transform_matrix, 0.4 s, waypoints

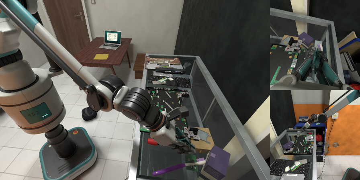R 845 425 1027, 54 45 -71, 65 -76 0, 4. Camera 910 151 1462, -62 48 -63, 61 79 0
matrix: 0.538 0.647 0.540 0.845 0.461 -0.762 0.455 0.425 0.706 0.005 -0.708 1.027; gripper: 0.004

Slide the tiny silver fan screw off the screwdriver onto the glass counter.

matrix: 0.537 0.648 0.540 0.849 0.460 -0.762 0.456 0.417 0.707 0.004 -0.707 1.021; gripper: 0.005
